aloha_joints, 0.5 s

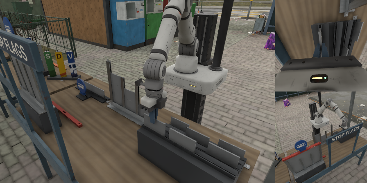R joints -16 42 90 0 48 -73, 633 164 957, 0 0 -100, -100 2 0, 5. Torso joints 553. Base. Camera 1111 521 1415, -64 -60 -48, -67 74 -3
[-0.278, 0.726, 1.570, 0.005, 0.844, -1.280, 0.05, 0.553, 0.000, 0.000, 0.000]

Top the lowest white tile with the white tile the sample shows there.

[-0.256, 0.487, 1.712, -0.002, 0.781, -1.298, 0.00, 0.553, 0.000, 0.000, 0.000]
